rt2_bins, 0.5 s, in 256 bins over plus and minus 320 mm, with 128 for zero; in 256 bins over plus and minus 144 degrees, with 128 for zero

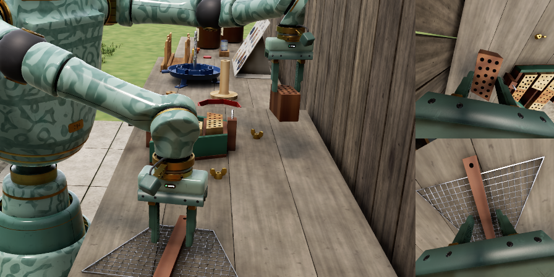R 637 -350 37, 0 1 -100, -96 -29 0, 50. L 645 218 186, 1 -1 -100, -84 -54 0, 48. Base. Camera 1045 -1102 518, -40 86 -33, 90 43 4

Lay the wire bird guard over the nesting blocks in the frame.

0 128 128 120 128 128 128 252 128 128 128 128 128 128 167 128 128 128
